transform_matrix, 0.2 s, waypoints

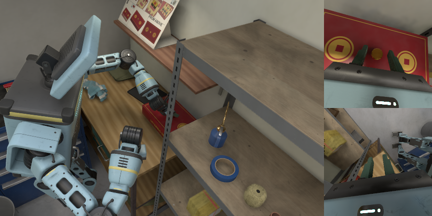R 352 -210 275, 0 0 -100, -100 -8 0, 26. L 620 282 120, 62 34 -71, 50 -87 1, 55. Base. Camera 354 -795 1182, 12 72 -68, 99 -9 9
right matrix: 0.080 -0.997 0.000 0.352 -0.997 -0.080 -0.003 -0.210 0.003 0.000 -1.000 0.275; gripper: 0.026
left matrix: 0.611 0.496 0.617 0.620 0.358 -0.868 0.344 0.282 0.706 0.011 -0.708 0.120; gripper: 0.055
base: 0.000 0.000 0.000

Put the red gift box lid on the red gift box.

left matrix: 0.611 0.497 0.616 0.604 0.358 -0.868 0.345 0.273 0.706 0.010 -0.708 0.141
